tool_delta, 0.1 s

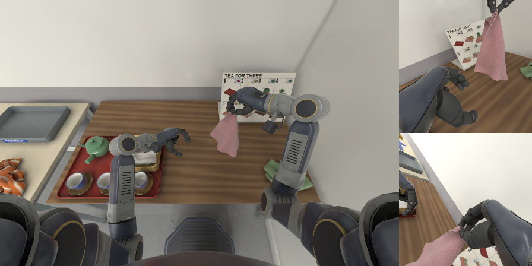R 122 399 384, -31 90 30, -63 -43 64, 0, tips 17 45 122, 24 58 125, 5 55 124, -10 43 56, -22 42 51. L -67 543 317, 53 85 -7, -38 17 -91, 52, tips 15 -13 124, 24 -80 125, 7 -81 125, -10 -41 66, -21 -40 59. Base. Head 0 54. Camera 765, 0 81 58, 100 0 0

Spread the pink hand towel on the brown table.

R504496498500504493500t501521490i497486495m500490494r500500500l500500500 L502495503504508492502t500502500i500500500m500499500l500500500 B500500500
